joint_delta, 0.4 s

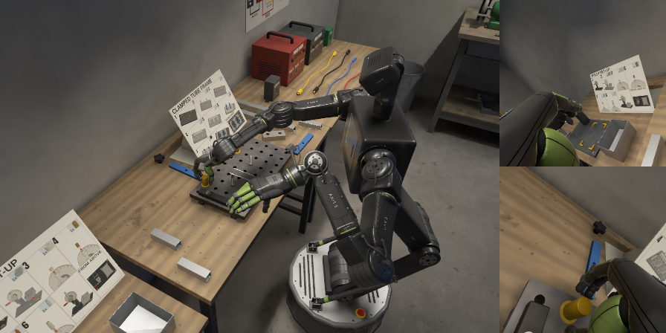R joints 83 -7 -87 46 45 -87 89, 642 9 892, 0 -1 -100, 82 -57 1, 44, tips 15 17 124, 24 76 125, 6 76 125, -10 41 61, -22 40 56. L joints 55 76 -21 136 46 -96 61, 440 372 1131, 44 17 -88, -82 -33 -47, 96, tips 15 12 123, 21 -106 124, 4 -106 125, -13 -107 122, -28 -104 102. Torso joints 381. Base. Camera 388 1079 1892, 5 -76 -65, -100 -7 1

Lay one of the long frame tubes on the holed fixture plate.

R519592534647506410579507t500497500i500504500m500504500r500500503l500500503 L502498499501499497500500 B500500500
